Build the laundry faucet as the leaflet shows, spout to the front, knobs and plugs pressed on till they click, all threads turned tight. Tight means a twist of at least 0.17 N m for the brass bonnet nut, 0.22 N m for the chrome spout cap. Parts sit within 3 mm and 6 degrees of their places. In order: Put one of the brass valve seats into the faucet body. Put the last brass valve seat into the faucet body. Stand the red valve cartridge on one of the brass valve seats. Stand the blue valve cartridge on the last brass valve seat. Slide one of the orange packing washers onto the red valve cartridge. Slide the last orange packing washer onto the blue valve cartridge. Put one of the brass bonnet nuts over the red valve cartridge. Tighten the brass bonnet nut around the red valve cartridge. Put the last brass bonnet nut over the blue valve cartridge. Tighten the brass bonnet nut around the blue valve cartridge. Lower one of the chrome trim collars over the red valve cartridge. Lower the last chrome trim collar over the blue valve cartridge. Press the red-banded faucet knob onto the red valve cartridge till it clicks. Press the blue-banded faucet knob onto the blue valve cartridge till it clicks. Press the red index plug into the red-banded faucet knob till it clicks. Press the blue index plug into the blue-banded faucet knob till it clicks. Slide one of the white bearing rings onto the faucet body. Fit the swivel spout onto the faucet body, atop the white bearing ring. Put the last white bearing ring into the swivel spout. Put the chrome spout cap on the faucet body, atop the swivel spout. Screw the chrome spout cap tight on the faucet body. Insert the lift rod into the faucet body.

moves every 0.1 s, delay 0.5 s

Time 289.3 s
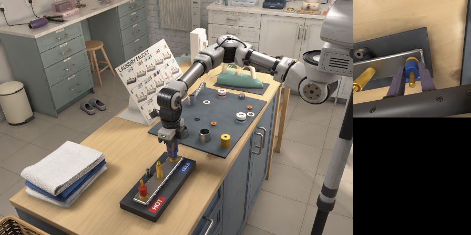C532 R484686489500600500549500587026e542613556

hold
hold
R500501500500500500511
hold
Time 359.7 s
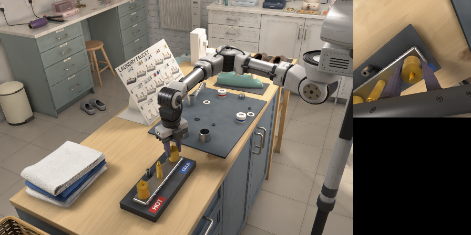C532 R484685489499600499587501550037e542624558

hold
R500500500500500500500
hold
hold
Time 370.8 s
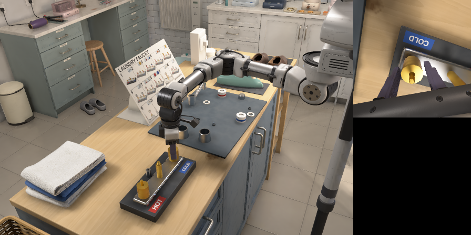C532 R484686489500600500512500401048e542628558

R500500500500500500460
R500500500500500500460
hold
R500500500500500500490
R500500500500500500490
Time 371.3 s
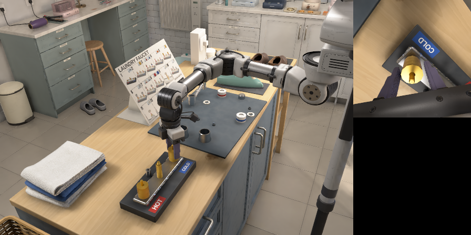C532 R484686489500600500543500410048e542628558

R500500500500509500490e500503500
R500500500500529500500
R500500500500546500500
R500500500501552500500
R500500500501553500500
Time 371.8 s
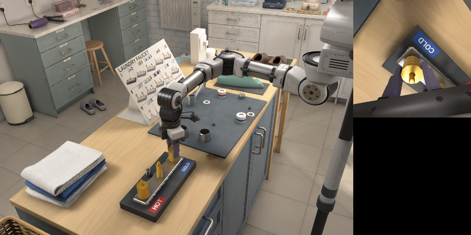C532 R484686489500600500543500410037e542628558

R500500500501554500500
R500500500501554500500
R500500500501553500500e499501499
R500500500501553500500
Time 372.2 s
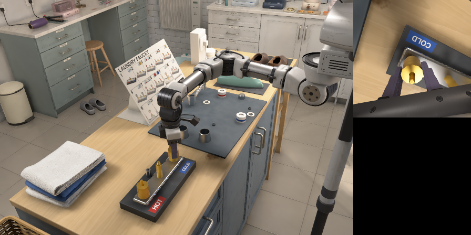C532 R484686489500600500505500400037e542628558

R500500500501554500500
R500500500501554500500
R500500500501553499500
R500500500501553499500
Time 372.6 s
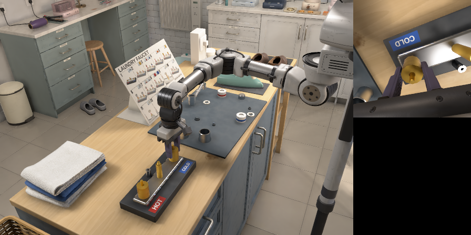C532 R484686489500600499432499427037e542627558

R500500500501553499500
R500500500501554499500
R500500500501554499500
R500500500501553499500
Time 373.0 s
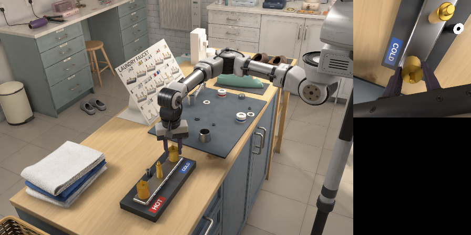C532 R484686489499600499400499499037e542627558

R500500500500553500500
R500500500500554500500
R500500500500554500500
R500500500501553500500
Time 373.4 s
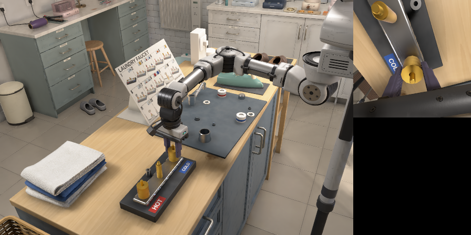C532 R484686489499600500430500571037e542625558

R500500500501553500500
R500500500501553500500e500497499
R500500500501554500500
R500500500501554500500
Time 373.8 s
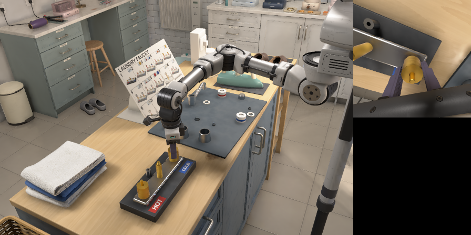C532 R484686489500600500503500600037e542622557

R500500500501553500500
R500500500501545500500
R500500500501525499500
hold
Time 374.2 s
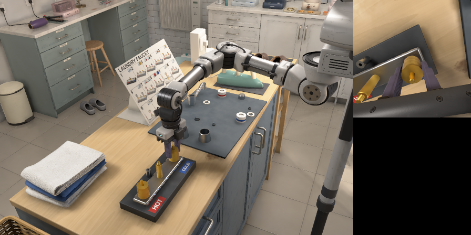C532 R484686489500600500574501568037e542620557

hold
R500500500501500499510
hold
hold
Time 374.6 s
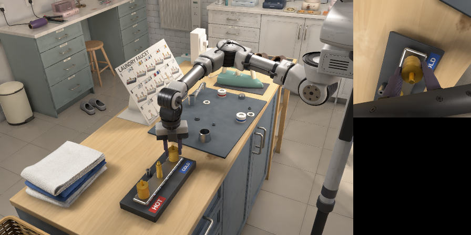C532 R484686489499600499600501498037e543618557

hold
hold
R500500500500499500500
R500500500500498500500
R500500500500482500500
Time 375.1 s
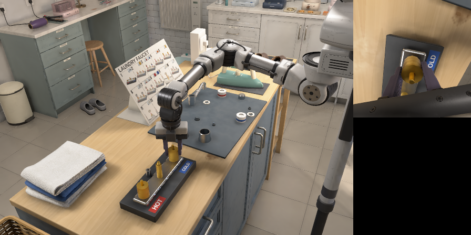C532 R484686489500600500600500491037e543617557

R500500500500461500500
R500500500500450500500
R500500500499447500500
R500500500499446500500
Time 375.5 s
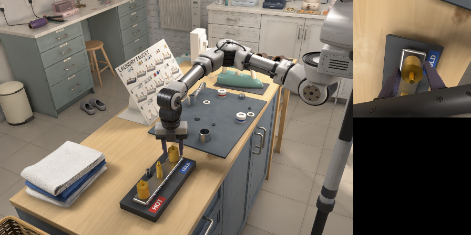C532 R484686489500600500600500492047e542617556

R500500500500446500500
R500500500500447500500
R500500500500447500500e499507500
R500500500500447500500
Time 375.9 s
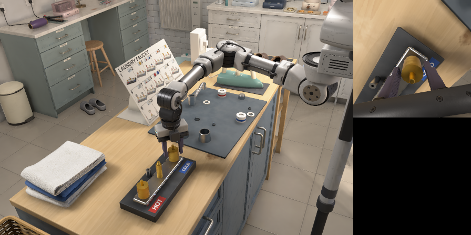C532 R484686489500600500592500539047e542619557

R500500500500447500500
R500500500500447500500
R500500500500446500500
R500500500499446499500
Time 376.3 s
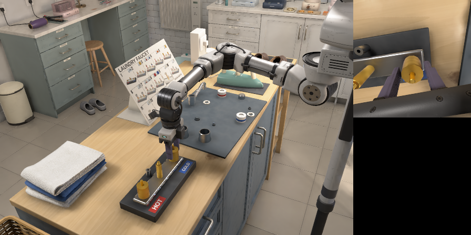C532 R484686489500600500535500594047e542621557

R500500500499447499500
R500500500500447500500
R500500500500447500500
R500500500500447500500
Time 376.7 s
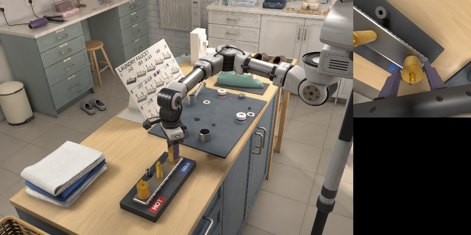C532 R484686489500600500457500590047e542623557

R500500500499446500500e500507501
R500500500499446500500
R500500500500447500500
R500500500500447500500
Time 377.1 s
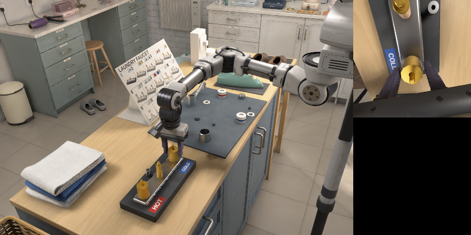C532 R484686489500600500405500531047e542625557

R500500500500447500500
R500500501500447500500
R500500500500447499500
R500500500500446499500
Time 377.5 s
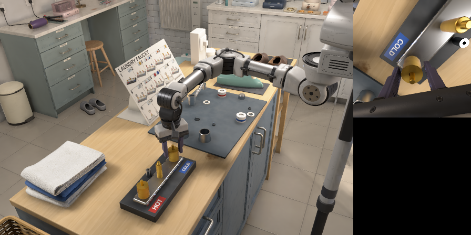C532 R484686489500600500412500453047e542627558

R500500500500448500500
R500500500500465500500
R500500500500486500500
hold
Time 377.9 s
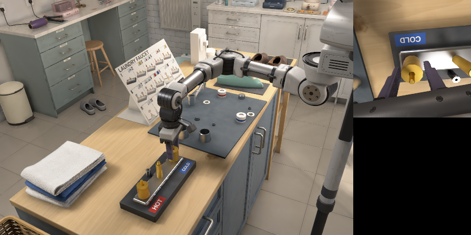C532 R484686489500600500472500404047e542628558

hold
R500500500500500500460
R500500500500500500460
R500500500500500500460
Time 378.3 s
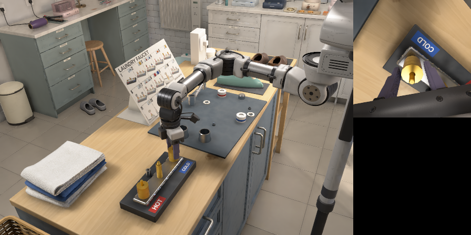C532 R484686489500600500541500409047e542628558

R500500500500500500460
R500500500500500500490
R500500500500500500490
R500500500500508500490
R500500500500528500500e499503499
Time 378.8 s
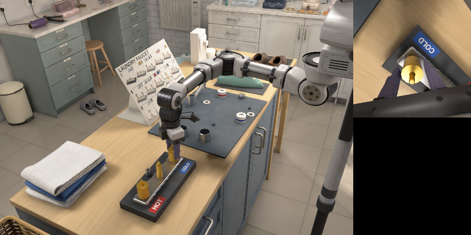C532 R484686489500600500543500410043e542628558

R500500500500545500500
R500500500500551500500
R500500500500551500500
R500500500501551500500
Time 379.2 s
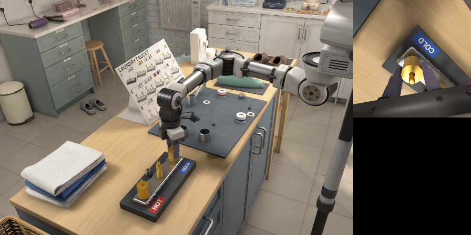C532 R484686489500600500542500409037e542628558

R500500500501551500500
R500500500501551500500
R500500500501552500500
R500500500501552500500
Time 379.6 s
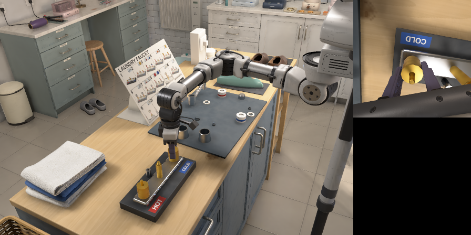C532 R484686489500600500478500402037e542629558

R500500500501551500500
R500500500501551500500e498499497
R500500500501551500500
R500500500501552499500
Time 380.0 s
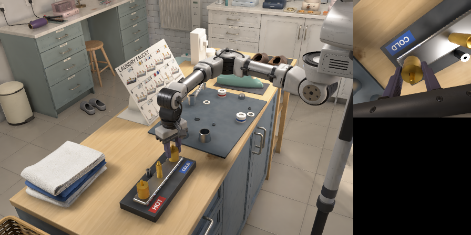C532 R484686489500600499416500445037e542627558

R500500500501552499500
R500500500501551499500
R500500500501551499500
R500500500501551499500
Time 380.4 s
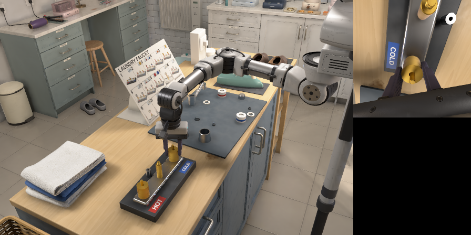C532 R484686489499600499402500520037e542626558

R500500500501549499500
R500500500501543499500
R500500500501535499500
R500500500500529499500e499501499
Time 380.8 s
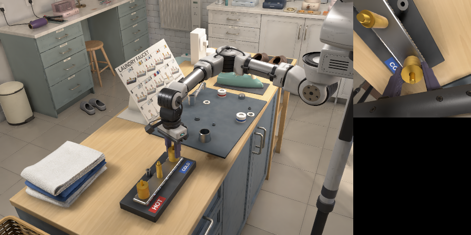C532 R484686489499600499444500583037e542625558

R500500500500524499500
R500500500501519499500
R500500500500517499500
R500500500500516499500
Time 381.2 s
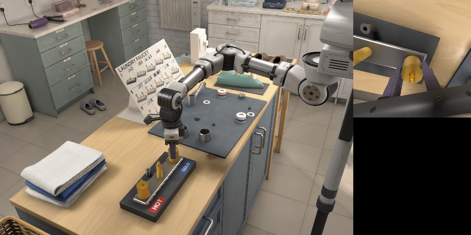C532 R484686489499600500509500600037e542622558

R500500500501513499500
R500500500500509499500
R500500500500507499500
R500500500501506500500
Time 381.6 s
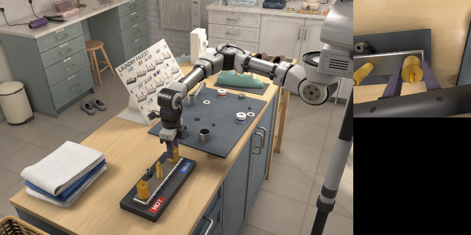C532 R484686489500600500541501591037e542622558

R500500500501505500500
R500500500500505499500
R500500500500505499500
R500500500500499500500
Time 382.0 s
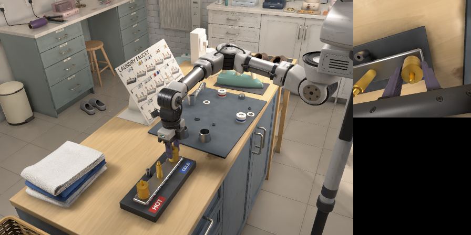C532 R484686489500600500555501583037e542622557

hold
hold
hold
hold
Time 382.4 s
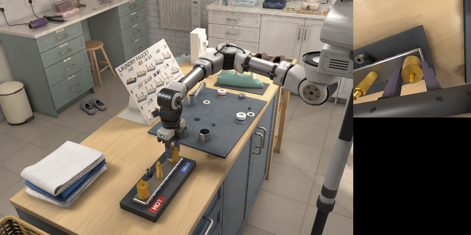C532 R484686489500600499559500581037e542622557

R500500500500499501523
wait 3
R500500500500500500500
hold
R500495500
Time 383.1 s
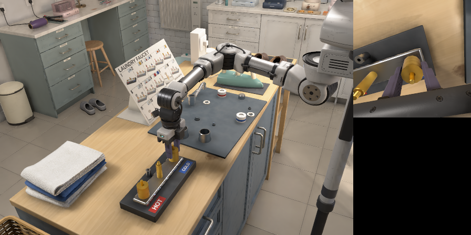C532 R484686489500600500559500581037e542621557

R500485500
R501473506
R502463517500499500500
R505467532500498500500
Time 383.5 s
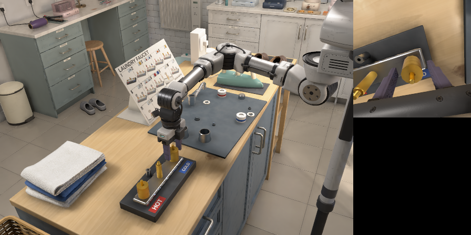C532 R484686489500600500558501581060e542621557

R507480547500497500500
R508496556500497500500
R508507559501497500500
R508516558501496500500
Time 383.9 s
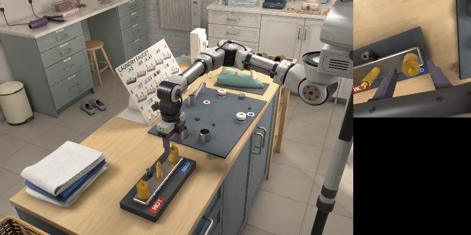C532 R484678491500600500558501581060e543618558

R508522556500496500500
R508527549500497499500e527519523
R506529540
R504527528500499500500
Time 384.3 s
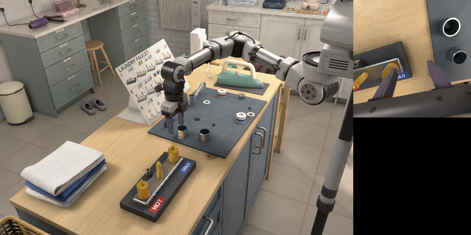C532 R488671512499600500555501584060e555614569

R502522516
R501515507
R500509503501500500500
R500505501
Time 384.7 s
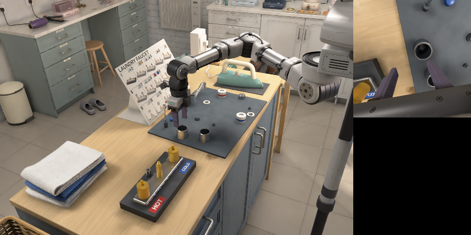C532 R493681535500600500550500586060e568620581

hold
hold
hold
R500508500
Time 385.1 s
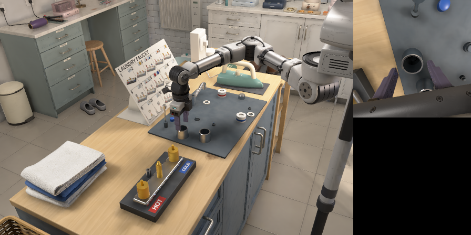C532 R494690541499600500550500587060e573625584

R500517500
R499520500
R499517500
R500510500
R500503500
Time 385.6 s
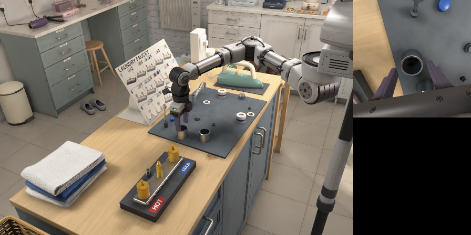C532 R494690541499600500550500587060e573625584

hold
hold
R500500500500500500460
R500500500500500500460
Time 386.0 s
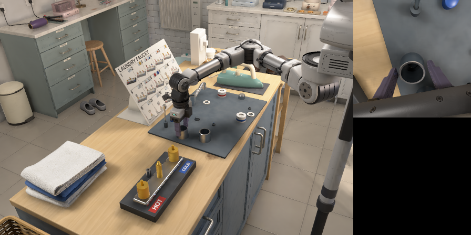C532 R494698541500600500550500587060e572629584

R500500500500500500460
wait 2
R500500500500500500460
R500500500500500500490
R500500500500500500490
R500493500500500500490
R500482500
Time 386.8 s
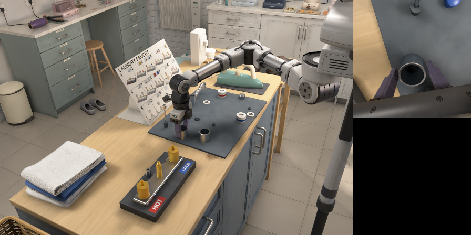C532 R494699541499600500550500587050e572629584

R497470491
R493460477
R488457463
R484462452
R482469445
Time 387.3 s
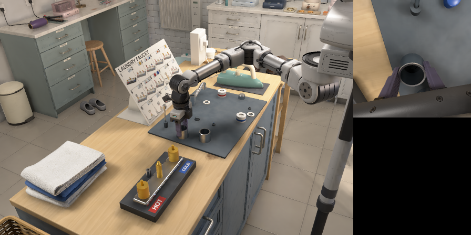C532 R494698541499600500550500587046e572629584

R482473442
R481476441
R481479440
R480483439
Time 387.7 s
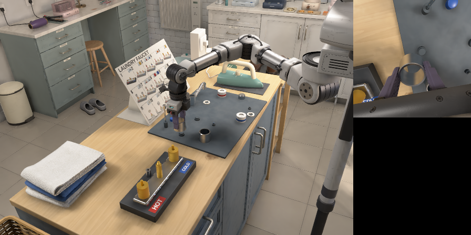C532 R491682532499600500550500587046e567621580

R480485438e468497449
R480488438500499500500
R480491438
R480494437
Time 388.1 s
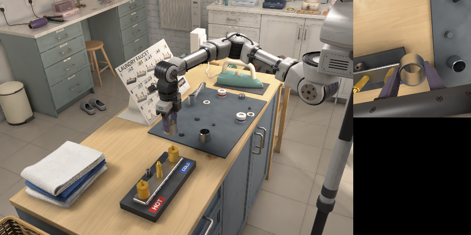C532 R481670508500600500550500587046e550614565

R480499437
R481508441
R484520450
R488527465
